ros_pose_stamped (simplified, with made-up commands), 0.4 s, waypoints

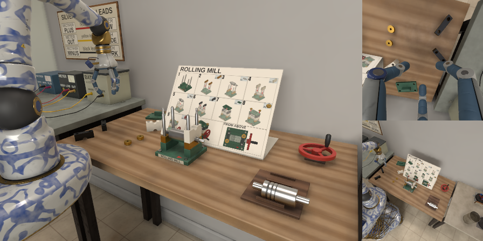R 461 138 184, -1 -4 -100, 33 94 -4, 62, tips 0 -39 146, 34 20 147, -34 20 147. Base. Camera -169 -658 383, 77 54 -33, 56 -83 -4
pose: {position: {x: 0.4613, y: 0.1382, z: 0.1840}, orientation: {x: -0.166, y: -0.986, z: 0.022, w: 0.000}}
gripper: {position: 0.0624}
thumb: {thumb_x: 0.0000, thumb_y: -0.0390, thumb_z: 0.1463}
index: {index_x: 0.0341, index_y: 0.0196, index_z: 0.1467}
middle: {middle_x: -0.0339, middle_y: 0.0196, middle_z: 0.1466}
base: {forward: 0.0000, left: 0.0000, turn_left: 0.000}

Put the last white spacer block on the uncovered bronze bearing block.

pose: {position: {x: 0.5252, y: 0.0295, z: 0.1097}, orientation: {x: -0.318, y: -0.948, z: 0.005, w: -0.003}}
index: {index_x: 0.0342, index_y: 0.0197, index_z: 0.1466}
middle: {middle_x: -0.0340, middle_y: 0.0197, middle_z: 0.1466}
